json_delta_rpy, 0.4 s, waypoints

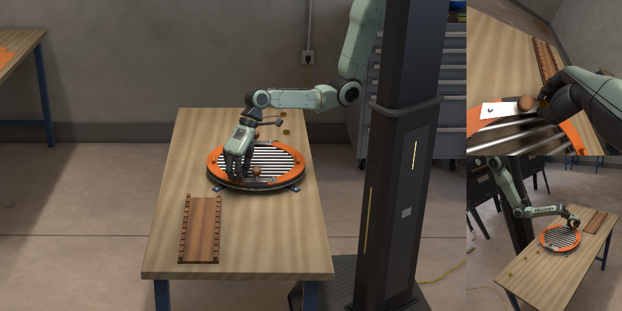R 108 524 67, -1 0 -100, -34 94 0, 17, tips 19 39 148, 31 73 149, 8 78 150, -14 52 67. Base. Camera -1507 1653 1140, 74 -50 -45, -56 -83 0

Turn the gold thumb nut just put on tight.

{"arm": {"position": {"x": 2.7, "y": 2.3, "z": -0.1}, "rotation": {"roll": 0.0, "pitch": -0.4, "yaw": -12.5}, "grip": 0.02, "thumb": {"thumb_x": 7.1, "thumb_y": 26.4, "thumb_z": -10.1}, "index": {"index_x": -2.2, "index_y": -10.6, "index_z": -3.6}, "middle": {"middle_x": -0.5, "middle_y": -15.9, "middle_z": -6.5}, "ring": {"ring_x": 0.0, "ring_y": 0.0, "ring_z": -0.1}}, "base": {"forward": 0.2, "left": 0.0, "turn_left": 0.0}}
